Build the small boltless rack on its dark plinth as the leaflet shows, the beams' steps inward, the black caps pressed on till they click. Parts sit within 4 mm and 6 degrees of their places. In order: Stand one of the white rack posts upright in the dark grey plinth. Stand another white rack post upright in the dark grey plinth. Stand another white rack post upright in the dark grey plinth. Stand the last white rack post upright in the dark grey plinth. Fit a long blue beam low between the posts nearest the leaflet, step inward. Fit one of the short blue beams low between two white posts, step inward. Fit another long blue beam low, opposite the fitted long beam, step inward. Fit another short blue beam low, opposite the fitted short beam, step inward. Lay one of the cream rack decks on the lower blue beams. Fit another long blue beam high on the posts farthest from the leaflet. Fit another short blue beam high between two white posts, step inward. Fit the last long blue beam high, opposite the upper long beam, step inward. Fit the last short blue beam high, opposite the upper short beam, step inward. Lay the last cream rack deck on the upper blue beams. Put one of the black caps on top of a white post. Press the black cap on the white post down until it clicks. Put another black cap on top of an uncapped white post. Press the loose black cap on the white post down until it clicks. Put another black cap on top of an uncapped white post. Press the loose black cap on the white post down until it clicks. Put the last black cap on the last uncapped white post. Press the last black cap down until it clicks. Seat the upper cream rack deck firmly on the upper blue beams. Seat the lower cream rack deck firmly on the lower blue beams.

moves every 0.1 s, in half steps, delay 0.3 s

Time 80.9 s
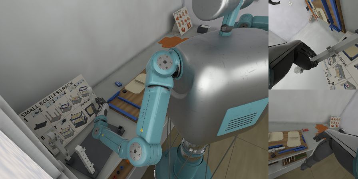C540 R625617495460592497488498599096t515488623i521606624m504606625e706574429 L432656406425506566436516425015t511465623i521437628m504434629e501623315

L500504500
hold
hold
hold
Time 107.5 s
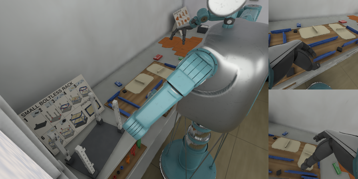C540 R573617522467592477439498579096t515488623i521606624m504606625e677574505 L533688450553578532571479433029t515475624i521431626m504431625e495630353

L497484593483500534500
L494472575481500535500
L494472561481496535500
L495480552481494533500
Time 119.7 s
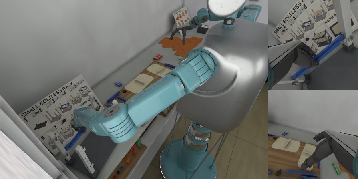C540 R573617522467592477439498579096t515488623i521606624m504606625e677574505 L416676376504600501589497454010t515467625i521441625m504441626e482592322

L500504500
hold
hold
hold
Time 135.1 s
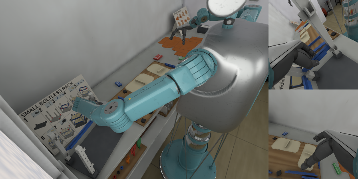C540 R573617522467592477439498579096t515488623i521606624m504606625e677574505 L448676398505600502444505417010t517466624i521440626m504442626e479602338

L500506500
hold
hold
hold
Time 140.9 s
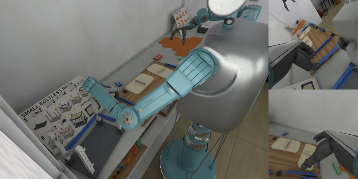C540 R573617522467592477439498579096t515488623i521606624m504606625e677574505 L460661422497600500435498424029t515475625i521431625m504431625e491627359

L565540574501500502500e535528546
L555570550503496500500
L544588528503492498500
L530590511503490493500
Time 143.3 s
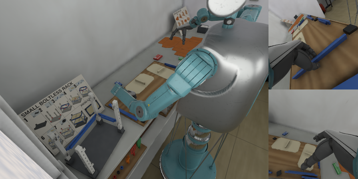C540 R573617522467592477439498579096t515488623i521606624m504606625e677574505 L483700447500600500441500419029t515475625i521431625m504431625e506638374

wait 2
Lt500496500
Lt500496499i499503499m500503499
Lt500494499i499504499m500504499
Lt500493498i499505499m500505498
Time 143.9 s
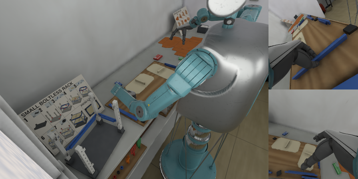C540 R573617522467592477439498579096t515488623i521606624m504606625e677574505 L483699447500600500441500419012t515468625i521441626m504440626e506638374

Lt501491498i500505499m500505498
Lt501490497i500506499m500505498
Lt501488497i500506498
hold
hold
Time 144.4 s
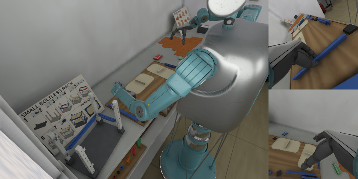C540 R573617522467592477439498579096t515488623i521606624m504606625e677574505 L483699447500600500441500419011t515467625i521442626m504442625e506638374

L500484500
L500468500
L500460500
L500460500
L500474500
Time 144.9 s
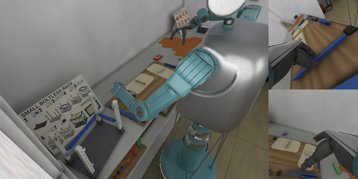C540 R573617522467592477439498579096t515488623i521606624m504606625e677574505 L483696447500600500441500419010t515467625i521441626m504442626e506638372

hold
hold
L495476496495494503500
L490448490493486507500
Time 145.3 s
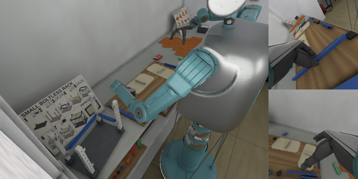C540 R573617522467592477439498579096t515488623i521606624m504606625e677574505 L483691447500600500441500419010t515467625i521441626m504442626e505638371

L484426484489478513500
L479418481489474515500
L466414480490470517500e485490489
L455414478490468517500
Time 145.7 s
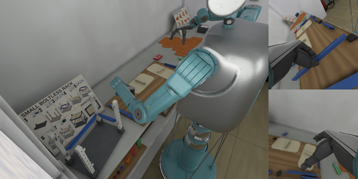C540 R573617522467592477439498579096t515488623i521606624m504606625e677574505 L481682445495600495448493415010t515467625i521441626m504442626e504637368

L451416476492468516500
L452418473493468517500
L459420466494466516500
L466420458497466517500
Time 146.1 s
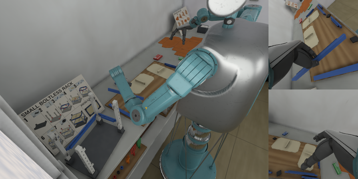C540 R573617522467592477439498579096t515488623i521606624m504606625e677574505 L472664440485598486470482406010t515467625i521441626m504442626e500634365

L469426453499466516500
L469430449502466516500
L469434446503464515500e491492477
L470438440506464513500e485486464
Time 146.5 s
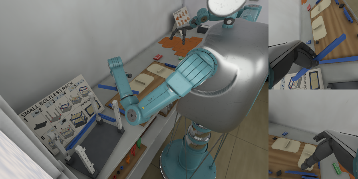C540 R573617522467592477439498579096t515488623i521606624m504606625e677574505 L464647431477595479497478403010t515467625i521441626m504442626e495631362

L468448434508464511500e477474440
L466456431510466510500e476466424
L462466429511466509500e491474428
L462478426512466506500
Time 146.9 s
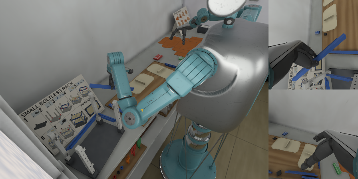C540 R573618522467592477439498579096t515488623i521606624m504606625e677574505 L458634419474594477524483405010t515467625i521441626m504442626e492627353

L462492426514466502500
L461504424516466501500
L460518426516466498500
L462528429517466496500
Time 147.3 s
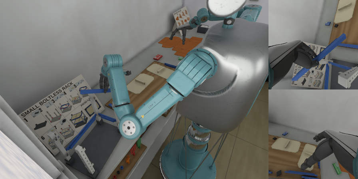C540 R573617522467592477439498579096t515488623i521606624m504606625e677574505 L450629404475595479548493412010t515467625i521441626m504442626e493625339

L465538434517468493500
L467544435519468492500
L472550439517468490500
L477554443516468488500
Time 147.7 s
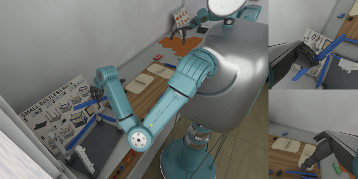C540 R573617522467592477439498579096t515488623i521606624m504606625e677574505 L442635389483598486567502426010t515467625i521441626m504442626e502629330

L484558446515468487500
L494564446514470485500
L511572443510480486500e555526495
L526576443505490489500
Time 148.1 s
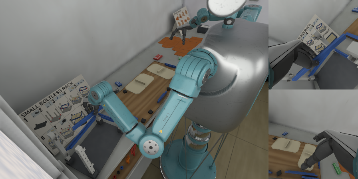C540 R573617522467592477439498579096t515488623i521606624m504606625e677574505 L438646377493600496583503444010t515467625i521441626m504442626e511634328

L524574451500496493500
L513568464499498496500
L504554478
L500538490499500498500
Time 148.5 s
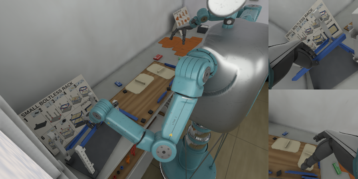C540 R573617521467592477439498579096t515488623i521606624m504606625e677574505 L441662366502600501588499453010t515467625i521441626m504442626e523638326

L500520497
L500510500
L500504500498500501500
L500502500
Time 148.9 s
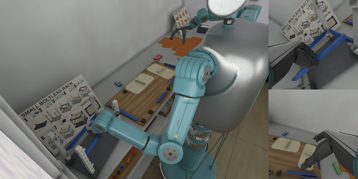C540 R573617522467592477439498579096t515488623i521606624m504606625e677574505 L442670363503600501588497453010t515467625i521441626m504442626e526639326

hold
L500500500
hold
hold
hold
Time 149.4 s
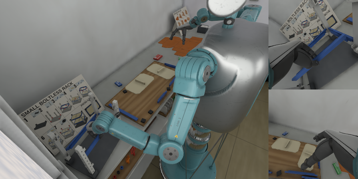C540 R573617522467592477439498579096t515488623i521606624m504606625e677574505 L442671362503600500588497453010t515467625i521441626m504442626e526639326

L508500501501494502500
L517502500502490503500
L523504494501490502500
L524506488502492499500
L515506487
L506504488
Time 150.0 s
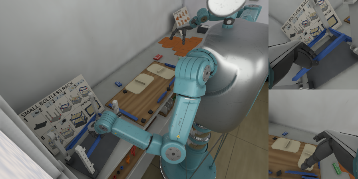C540 R573617522467592477439498579096t515488623i521606624m504606625e677574505 L445671362502600501591499458010t515467625i521441626m504442626e530641326

L501500492500502500500
L505502494498506501500
L509502496498508501500
L510502497498508501500
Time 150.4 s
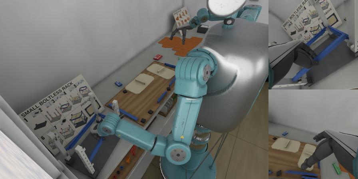C540 R573617522467592477439498579096t515488623i521606624m504606625e677574505 L447672360502600502591499459010t515467625i521441626m504442626e533641325

L509502499498506501500
L509504499
L507502500500502500500
L503500500500502500500
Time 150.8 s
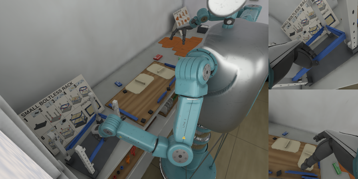C540 R573617522467592477439498579096t515488623i521606624m504606625e677574505 L449673359501600500589499454010t515467625i521441626m504442626e535640324

hold
L500500500
hold
hold
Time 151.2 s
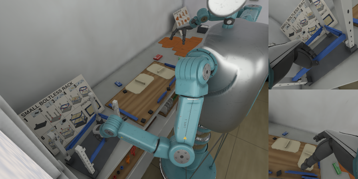C540 R573617522467592477439498579096t515488623i521606624m504606625e677574505 L450673359501600500588499453010t515467625i521441626m504442626e536640323

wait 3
L500504500
L500508500499500498500
L500510500
L500510500
L500512500
L500514500499500498500
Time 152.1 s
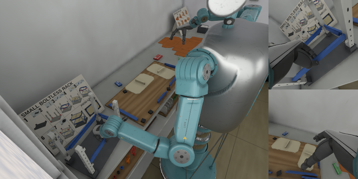C540 R573617522467592477439498579096t515488623i521606624m504606625e677574505 L450675359502600499588498453010t515467625i521441626m504442626e536640323

L500514500
L498510501
L500506500
L500502500
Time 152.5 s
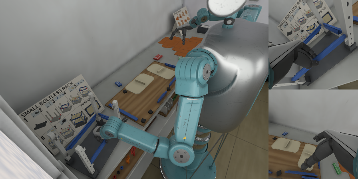C540 R573617522467592477439498579096t515488623i521606624m504606625e677574505 L450677359503600499588497453010t515467625i521441626m504442626e536640324

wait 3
Lt500512500i500488500m500488500
Lt500519498i499489499m500488498
Lt501519497i499489499m500489498
L500502500t500508499i500495500m500495500
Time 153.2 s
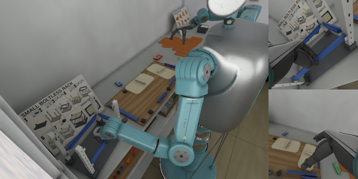C540 R573617522467592477439498579096t515488623i521606624m504606625e677574505 L450678359503600499588497453010t515467625i521441626m504441626e536641324

Lt500495500i501500500m500501501
Lt499490502i501502501
Lt500491501i500503500
Li500502500m500502500
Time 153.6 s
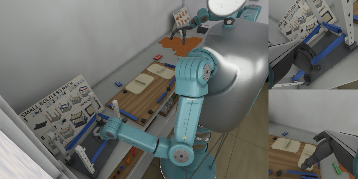C540 R573617522467592477439498579096t515488623i521606624m504606625e677574505 L450678359503600499588497453039t516484623i520430625m504429624e536641324

Lt500497500
hold
hold
hold
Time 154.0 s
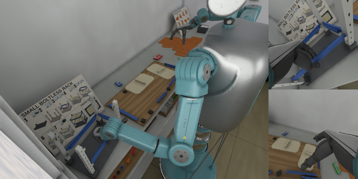C540 R573617522467592477439498579096t515488623i521606624m504606625e677574505 L450678359503600499588497453025t515473624i521433625m504433625e536641324

L498472501499502498500t500502500i500499500m500498500
L493448505496504498500
L479438515487508495500
L461442525480512492500
L434442525481506501500
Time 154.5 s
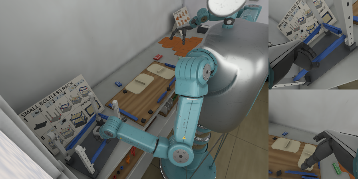C540 R573617522467592477439498579096t515488623i521606624m504606625e677574505 L449673359503600498588496452027t515474624i521432625m504432625e533639323

L416444520485498513500
L411442524492492523500
L416440530496492530500
L436438545501496533500
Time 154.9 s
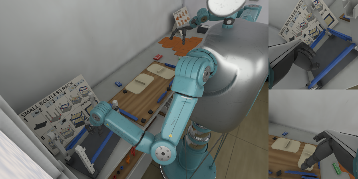C540 R573617522467592477439498579096t515488623i521606624m504606625e677574505 L437661363502599485586491450028t515475624i521432625m504431625e515634325

L461434559505500538500
L482434574511504536500e498516536
L493434583514510534500
L502436589515514528500
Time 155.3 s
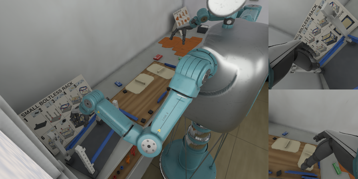C540 R573617522467592477439498579096t515488623i521606624m504606625e677574505 L422646374476596485587514453028t515475624i521432625m504431625e507633331

L510440591516518526500
L519446592518522522500
L527452594521526519500
L534454593522528517500
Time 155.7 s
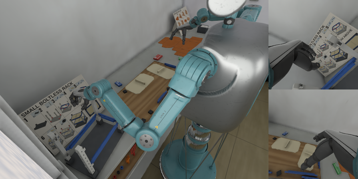C540 R573617522467592477439498579096t515488623i521606624m504606625e677574505 L422633394457590499576536447028t515475624i521432625m504431625e506635338

L537458591522530514500
L541464589521532512500
L546470590520534508500
L551476589519536506500
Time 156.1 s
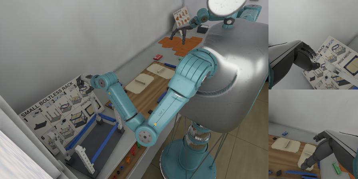C540 R573617522467592477439498579096t515488623i521606624m504606625e677574505 L429623414449583522560553440028t515475624i521432625m504431625e506637343

L552478588520536503500
L557484587517536500500
L561490587514536500500
L566494586512534499500
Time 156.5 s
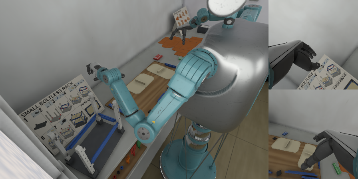C540 R573617522467592477439498579096t515488623i521606624m504606625e677574505 L438618431453577543543563435028t515475624i521432625m504431625e505637347

L569498584510534497500e495500531
L569504581508536497500e492498530
L570510575507538495500e487494526
L570518568503540493500e483490522
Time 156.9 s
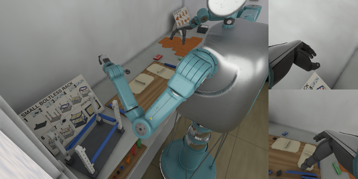C540 R573617522467592477439498579096t515488623i521606624m504606625e677574505 L452616450466573559527568432028t515475624i521432625m504431625e504637353

L569520564500540493500
L569526559498540494500
L569532556495538493500
L569538549491538494500
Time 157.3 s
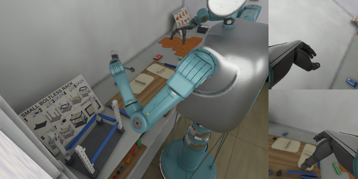C540 R573617522467592477439498579096t515488623i521606624m504606625e677574505 L470620467490573568508569428028t515475624i521432625m504431625e501635358

L569544542487538495500
L565548537483536497500
L565552533482534498500
L561560523476530500500
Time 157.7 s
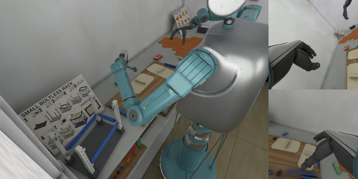C540 R573617522467592477439498579096t515488623i521606624m504606625e677574505 L483627476509577564492564424028t515475624i521432625m504431625e498633365

L556566514472526502500
L549572500469522505500
L544580486467520506500
L532584465470514509500
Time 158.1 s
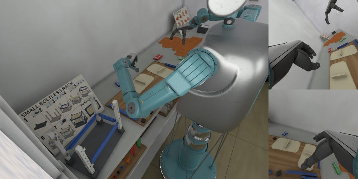C540 R573617522467592477439498579096t515488623i521606624m504606625e677574505 L496640480521586547475551418028t515475624i521432625m504431625e497631373

L519588447472506512500
L513590439473500514500
L511588443472496515500
L508578460473492517500
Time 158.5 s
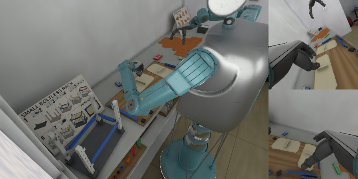C540 R573617522467592477439498579096t515488623i521606624m504606625e677574505 L503658473519595525464530412028t515475624i521432625m504431625e497631372

L507562478477488519500
L505546489481488518500
L505534494485488513500
L503518498
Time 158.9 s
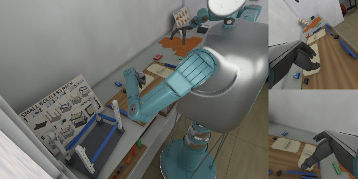C540 R573617522467592477439498579096t515488623i521606624m504606625e677574505 L505676463505600505467506406028t515475624i521432625m504431625e499634368

L500506500498498504500
L498500501
L500498500500500500500
hold
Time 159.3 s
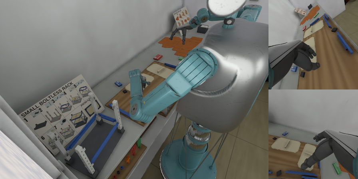C540 R573617522467592477439498579096t515488623i521606624m504606625e677574505 L505679463500600500471500404028t515475624i521432625m504431625e501635369

L500500500 B501496497
B503485489
B506470479
B508457471
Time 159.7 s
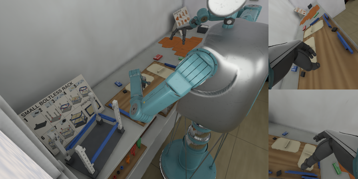C540 R574617522467592477440498580096t515488623i521606624m504606625e678574506 L505679463500600500471500404028t515475624i521432625m504431625e501635370

B510448465
B510446463
B509449465
B508458471
